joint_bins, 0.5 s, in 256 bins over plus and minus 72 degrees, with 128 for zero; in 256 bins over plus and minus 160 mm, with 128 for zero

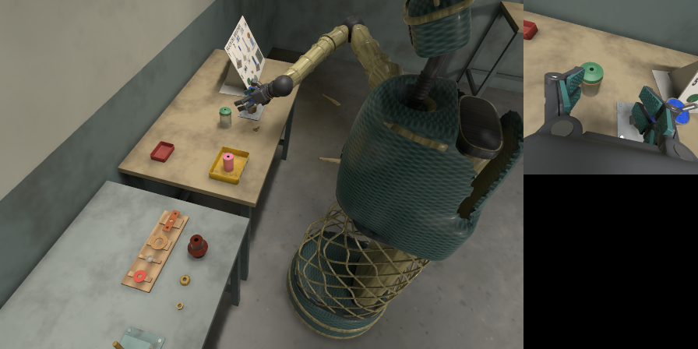R joints 101 63 66 134 28 69 91, 707 -247 145, 81 -4 -59, -4 -100 0, 88. Torso joints 629. Base. Camera 205 892 1014, 21 -63 -74, -93 -37 5

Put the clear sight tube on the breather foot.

127 119 128 121 129 124 127 202 128 128 128 128
